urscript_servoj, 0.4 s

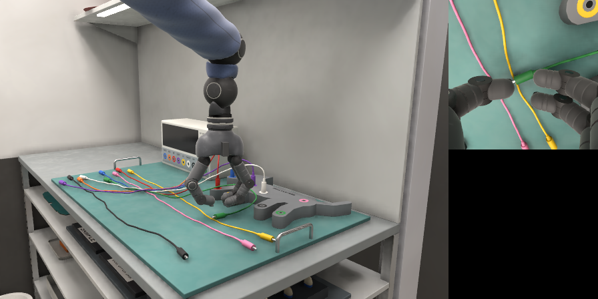R joints 80 -3 -105 67 -75 -5 139, 781 185 939, -1 -4 -100, 94 35 -2, 20, tips 0 -22 159, 15 20 160, -15 20 160. Torso joints 933. Base. Camera 854 -629 1230, -7 98 -19, 100 7 0
servoj([1.3877, -0.0441, -1.8252, 1.1633, -1.3158, -0.0831, 2.4322])
rq_move(222)
set_thumb([0.000, -0.022, 0.159])
set_index([0.015, 0.020, 0.160])
set_middle([-0.015, 0.020, 0.160])
set_torso([0.933])
set_base([0.000, 0.000, 0.0000])

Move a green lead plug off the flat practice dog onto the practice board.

servoj([1.3491, -0.0876, -1.7622, 1.0620, -1.3902, -0.1215, 2.9007])
set_thumb([0.000, -0.022, 0.158])
set_base([0.000, 0.000, 0.0002])
